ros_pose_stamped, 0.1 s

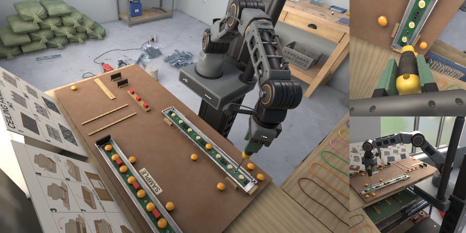R 395 466 207, 0 0 -100, -81 -59 0, 31. Base. Camera 850 581 680, -50 -50 -71, -77 64 9
pose: {position: {x: 0.3950, y: 0.4662, z: 0.2068}, orientation: {x: -0.892, y: 0.452, z: 0.000, w: 0.002}}
gripper: {position: 0.0308}
base: {forward: 0.0000, left: 0.0000, turn_left: 0.000}

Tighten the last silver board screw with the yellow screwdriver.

pose: {position: {x: 0.3950, y: 0.4664, z: 0.2097}, orientation: {x: -0.921, y: 0.388, z: 0.001, w: 0.002}}
gripper: {position: 0.0215}
